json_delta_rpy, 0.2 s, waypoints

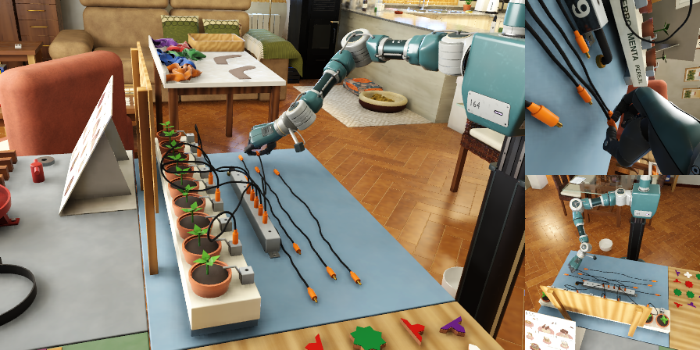R 520 -484 832, -4 -58 -82, 100 -9 2, 0, tips 17 35 107, 19 58 108, 6 44 68, -10 40 60, -21 40 54. Base. Camera 998 842 1414, -32 -85 -42, -94 33 5

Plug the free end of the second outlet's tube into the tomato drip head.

{"arm": {"position": {"x": 7.0, "y": 46.3, "z": 27.4}, "rotation": {"roll": 5.1, "pitch": -1.5, "yaw": -0.6}, "thumb": {"thumb_x": 1.0, "thumb_y": 9.0, "thumb_z": -5.0}, "index": {"index_x": 1.0, "index_y": -8.0, "index_z": -5.0}, "middle": {"middle_x": 0.0, "middle_y": 0.0, "middle_z": -2.1}, "ring": {"ring_x": 0.0, "ring_y": 1.0, "ring_z": -2.4}, "little": {"little_x": 0.1, "little_y": 0.0, "little_z": -1.6}}}
